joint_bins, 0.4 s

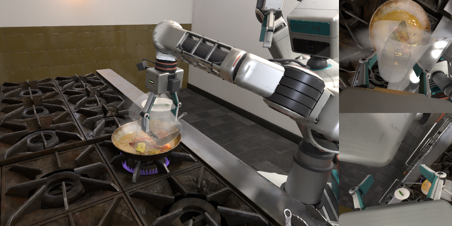R joints 159 -2 -77 69 -100 149 -152, 339 54 327, 0 0 -100, 0 100 0, 144. L joints -36 134 65 77 -105 117 -44, 649 397 111, 9 -3 -100, -53 -85 -2, 109. Torso joints 174. Camera 459 1070 465, 21 -89 -41, -97 -24 3

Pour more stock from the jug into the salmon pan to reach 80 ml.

128 128 128 128 128 128 128 255 128 128 128 128 128 128 128 175 128
